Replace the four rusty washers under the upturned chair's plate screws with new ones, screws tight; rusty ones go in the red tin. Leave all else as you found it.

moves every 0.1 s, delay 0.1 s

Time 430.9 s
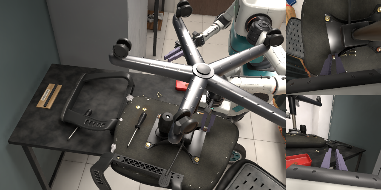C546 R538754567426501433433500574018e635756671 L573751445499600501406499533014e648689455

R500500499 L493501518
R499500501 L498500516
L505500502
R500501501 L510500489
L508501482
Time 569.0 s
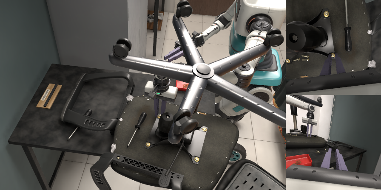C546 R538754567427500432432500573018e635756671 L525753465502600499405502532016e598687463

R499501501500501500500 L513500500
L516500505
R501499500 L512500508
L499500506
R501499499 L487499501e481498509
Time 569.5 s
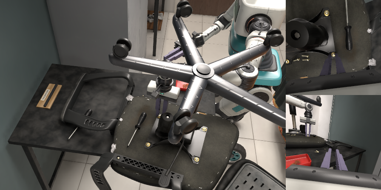C546 R537754567426500432432500574018e635756670 L527753467499600500406499533014e602687461

L484500494
L488500492
L501499495
R499500501 L513499499
L516500504
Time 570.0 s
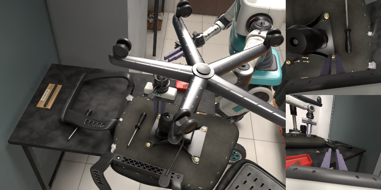C546 R537754567426500432432500574018e636756670 L525753464501600500405501533014e601686461

R501499500 L512500508
L499500506
L486500500
L484500494
R499501500 L488500492
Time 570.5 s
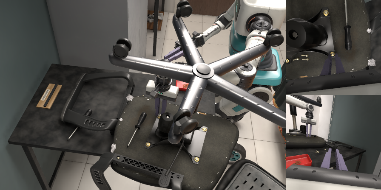C546 R538754567426500432432500574018e636756670 L525753465502600500405502532015e598687463

L501499495
L513499500
L516500506
L512501508
L499501506
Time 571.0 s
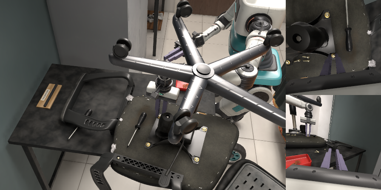C546 R537754567426500432432500574018e636756670 L526753466498600500406498533015e603686460

L487501500
R500500499 L484501495
L488500492
R499501500 L501500495
R499501501 L513500500
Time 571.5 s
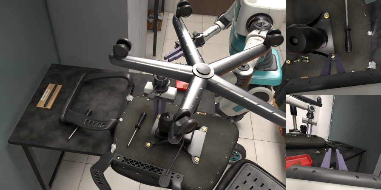C546 R538754567426500432432500574018e636756670 L525753463502600500405502532015e599687462

L516500506
L512500508
R501499500 L499500505
R501499499 L486500500
L484500495
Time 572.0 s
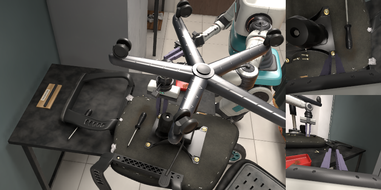C546 R537754567426500432432500574018e636756670 L526753466500600500406500533014e600687462

L487500493e491497504
L495500497
R499501501 L502499503
L503499505
L502500502
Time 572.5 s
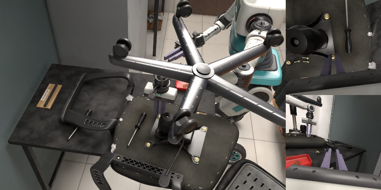C546 R537754567426500432432500574018e636756670 L525753464501600499405501533014e600686462

hold
hold
hold
hold
L501500499
hold
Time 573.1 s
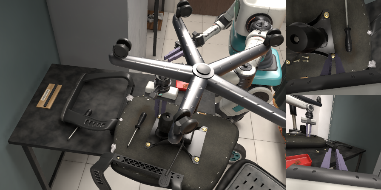C546 R537754567426500432432500574018e636756670 L525753464500600500405500533014e600686462

hold
hold
L495500504
L490500507
L490500502
L491500497501501502500
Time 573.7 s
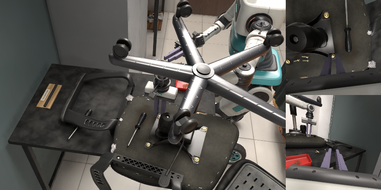C546 R538754567426500432432500574018e636756670 L525753465502600499405502532016e598686463

L502500496
L514500498
L517500505
L512500508
L500501506
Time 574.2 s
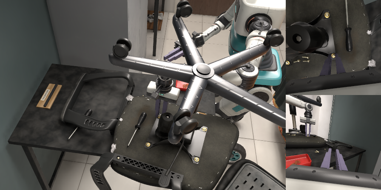C546 R537754567426500432432500574018e636756670 L526753466497600500406497533016e604686460

R501499499 L488501501500499497500
L484501494
L489500492
L502500495
L514500498
